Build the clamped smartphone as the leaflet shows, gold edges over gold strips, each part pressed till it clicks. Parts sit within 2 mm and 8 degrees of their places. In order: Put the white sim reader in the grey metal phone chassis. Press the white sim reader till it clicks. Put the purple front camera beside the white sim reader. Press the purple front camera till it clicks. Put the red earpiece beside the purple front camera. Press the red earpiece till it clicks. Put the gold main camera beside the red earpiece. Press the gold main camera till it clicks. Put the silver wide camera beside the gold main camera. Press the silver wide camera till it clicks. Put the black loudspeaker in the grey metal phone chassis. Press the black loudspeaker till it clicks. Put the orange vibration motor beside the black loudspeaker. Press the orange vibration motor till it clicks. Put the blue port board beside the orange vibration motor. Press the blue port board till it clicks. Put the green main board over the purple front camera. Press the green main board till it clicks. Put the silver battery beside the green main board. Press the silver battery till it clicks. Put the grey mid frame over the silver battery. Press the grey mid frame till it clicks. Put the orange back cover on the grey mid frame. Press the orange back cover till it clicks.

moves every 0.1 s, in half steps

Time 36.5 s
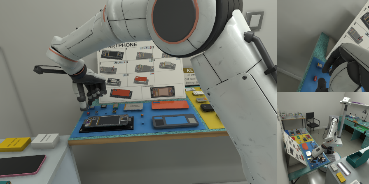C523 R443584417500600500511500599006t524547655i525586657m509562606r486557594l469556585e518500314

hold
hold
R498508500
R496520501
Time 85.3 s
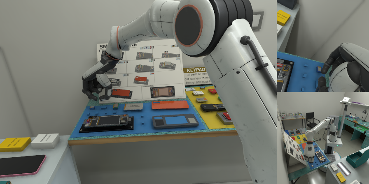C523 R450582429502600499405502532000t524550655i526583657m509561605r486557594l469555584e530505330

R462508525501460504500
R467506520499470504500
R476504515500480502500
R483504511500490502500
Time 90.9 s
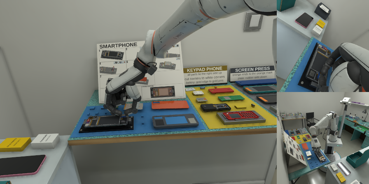C523 R481586399500600501400500510000t524552655i526581657m509563592r485560581l469559574e546489308

R503512496498498500500
hold
hold
hold
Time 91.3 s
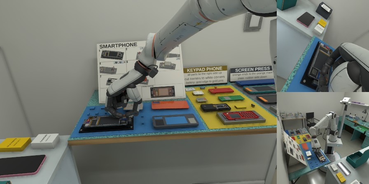C523 R481587398500600500400500509000t524552655i526581657m509563592r485560581l469559574e546490309

hold
Rt500503499i500497499
Rt500501500i500499500
Rt500499500i500501500
Rt500498500i500502500
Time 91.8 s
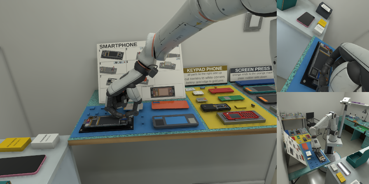C523 R481587398500600500400500509000t524552655i526581657m509563592r485560581l469559574e546490309

Rt500497500i500503500
Rt500493500i499507500m500499506r500498505l500500503
Rm500498509r500499505l500500505
Rm499499510r500499504l501498507
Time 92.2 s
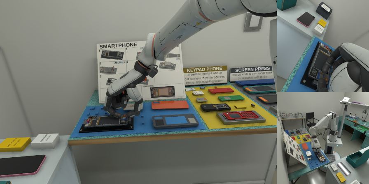C523 R481587398500600500400500509007t524546655i525587657m509562598r486558585l469558577e546490309

Rm499500507r500500503l500499504
Rm500500503r500500503l500500502
Rm500500502r500500503l500500502
Rr500500503
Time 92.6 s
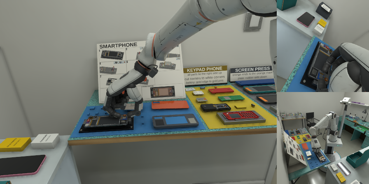C523 R481587398500600500400500509009t524544655i525589657m509561604r486558589l469557581e546490309

R500496498r500500503
R498492500r500500503l501499501
R496488499500500498500
R486492499501500496500m500500501r500499502l501499501
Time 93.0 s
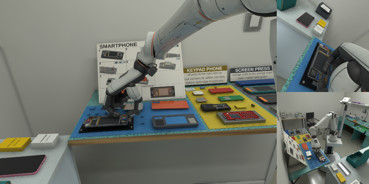C523 R480586398501600500400501509009t524544655i525589657m509561605r486558593l469556583e546490309

R478496499501500494500l501499501
R482502498
R492508498500500498500
R500514500
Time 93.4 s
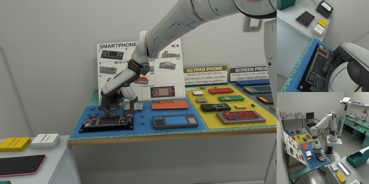C523 R477586398504600500400504509009t524544655i525589657m509561605r486557594l470555584e544490310

R502520498
R505526497
R505534497
R505540497
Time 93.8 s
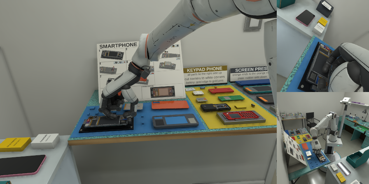C523 R477589399503600501401503510008t524545652i525588655m509561605r486557594l470555584e544490310

R505542497t500500504
hold
R502534498t500499505i499501503
R500514498
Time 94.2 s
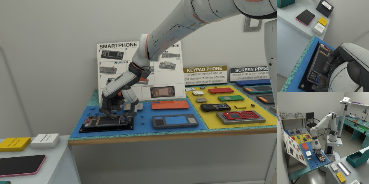C523 R477589398504600500401504510007t524546652i525588655m509561605r486557594l470555584e544490310

R498494500t500498506i499501503
R498480502t500498505
R499470504t500498504
R502472509t500500499i500500499
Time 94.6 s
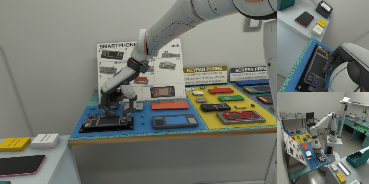C523 R477585399504600500401504509010t524544658i525589658m509561605r486557594l470555584e544490310

R502480509t500501497
hold
hold
hold
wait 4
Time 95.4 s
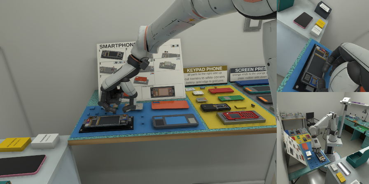C523 R477583400504600500400504509009t524545655i525589657m509561605r486557594l470555584e544490310

R499496506i500499500
R496494518t501506497i501493497m500500498r500500498l500500499
R492492537t500502500i500497500m500501500r500500499l500500501
R488490555500500502500t501504499i501496499m500501500l501500500
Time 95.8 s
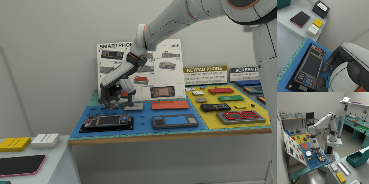C523 R476581406504600500400504509004t525548654i525585656m509562604r486557593l470555584e543492314

R485492572499500504500t501511496i502489495m500500497r500501497l501501497
R482496584501498504500t500498500i500499500m500500501r500500501l501500500
R483504580t500504499i501495499m500500499r500500499l500500499
R485512570502500502500t499495503i499505503m500500503r500500502l500500502
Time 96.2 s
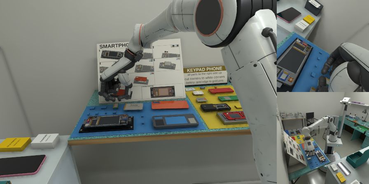C523 R472581422502600499400502508000t525551653i526581655m509562604r486557592l470556584e538501329

R486512558i499504502l500500501
R489508543504500503500
R494504527504500503500
R499502516
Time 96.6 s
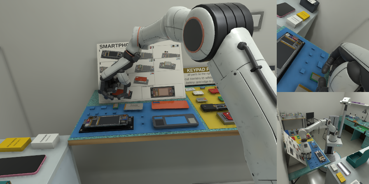C523 R469584433501600499400501508002t524549654i525584657m509561606r486557593l470556584e536509338

R498500508
hold
hold
hold
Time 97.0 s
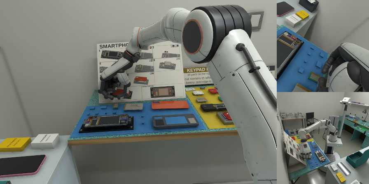C523 R469584434500600500400500508002t524549655i525584657m509561606r486557593l470556584e536510339

hold
R501510494
R500520490
R499526487
R500522490
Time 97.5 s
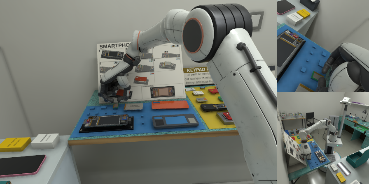C523 R469588432500600500400500508002t524549655i525584657m509561606r486557593l470556584e536509338

R501518494
R501510496
R501504496
R500500498
